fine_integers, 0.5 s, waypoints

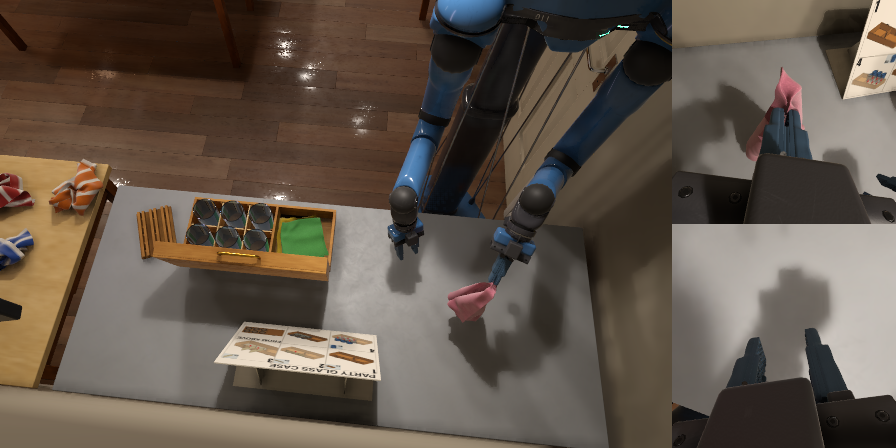R 377 -243 951, 32 19 -93, 48 -88 -1, 40. L 505 -48 1153, 70 -27 -66, -36 -93 0, 3. Base. Camera 851 -424 2255, -39 -3 -92, -8 100 0
37708,-24262,95107,-28938,-7414,-5574,3982,50450,-4767,115292,26845,-5074,12140,252,0,0,0

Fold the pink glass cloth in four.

37714,-24261,95107,-28938,-7416,-5574,3982,50450,-4765,115297,26837,-5081,12141,0,-3,-6,-1
